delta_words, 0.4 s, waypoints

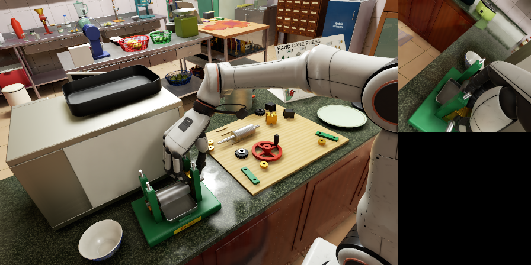R -69 509 531, 0 100 1, -82 0 -57, 24, tips 22 42 176, 30 88 178, 5 86 178, -18 82 173, -39 85 155. Base. Camera 626, -5 56 83, 100 9 0

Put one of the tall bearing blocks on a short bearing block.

R right 0 open 6t500497500i500503500m500503500r500503500l500504500 B500500500
